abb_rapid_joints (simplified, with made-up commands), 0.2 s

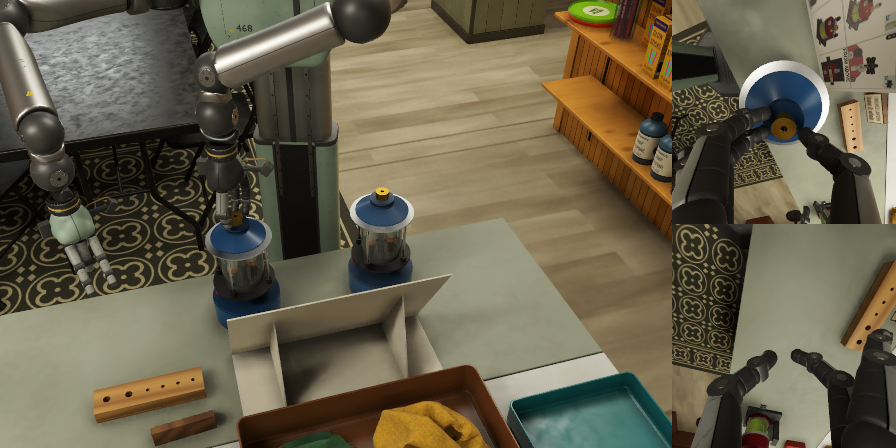R joints 96 51 -120 93 -65 2 90, 532 -353 204, 0 0 -100, 75 66 0, 15, tips 0 -17 145, 23 96 135, 0 16 147, -23 103 129. L joints 104 1 -112 99 -66 10 4, 447 -55 279, 0 0 -100, 100 -5 0, 31, tips 0 25 145, 23 -24 147, 0 -24 147, -23 -102 129. Torso joints 904. Base. Camera 1528 268 1146, -77 -8 -63, -8 100 -2
T_ROB_R: MoveAbsJ [96.1,51.1,-119.5,92.8,-64.9,2.5,89.7], v10, fine, tool0;
T_ROB_R: g_MoveTo 14.9;
T_ROB_R: Set_thumb [0.0,-17.1,145.3];
T_ROB_R: Set_index [23.0,95.7,135.1];
T_ROB_R: Set_middle [0.0,15.6,146.9];
T_ROB_R: Set_ring [-23.0,102.5,129.1];
T_ROB_L: MoveAbsJ [104.0,0.8,-112.3,98.9,-65.8,10.2,4.4], v10, fine, tool0;
T_ROB_L: g_MoveTo 31.3;
T_ROB_L: Set_thumb [0.0,25.3,144.6];
T_ROB_L: Set_index [23.0,-23.7,146.5];
T_ROB_L: Set_middle [0.0,-23.6,146.6];
T_ROB_L: Set_ring [-23.0,-102.3,129.2];
Set_torso [904.0];
Set_base [0.0,0.0,0.0];

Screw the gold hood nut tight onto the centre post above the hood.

T_ROB_R: MoveAbsJ [96.0,51.1,-119.6,92.8,-64.9,2.5,89.7], v10, fine, tool0;
T_ROB_R: Set_thumb [0.0,-17.0,145.3];
T_ROB_R: Set_index [23.0,99.6,131.5];
T_ROB_R: Set_middle [0.0,16.3,146.7];
T_ROB_R: Set_ring [-23.0,102.1,129.3];
T_ROB_L: MoveAbsJ [101.2,1.8,-109.2,97.6,-69.8,8.2,32.3], v80, fine, tool0;
T_ROB_L: g_MoveTo 30.6;
T_ROB_L: Set_thumb [0.0,25.5,144.5];
T_ROB_L: Set_index [23.0,-23.8,146.5];
T_ROB_L: Set_middle [0.0,-23.9,146.6];
T_ROB_L: Set_ring [-23.0,-102.4,129.1];
Set_base [-0.1,-0.2,0.0];
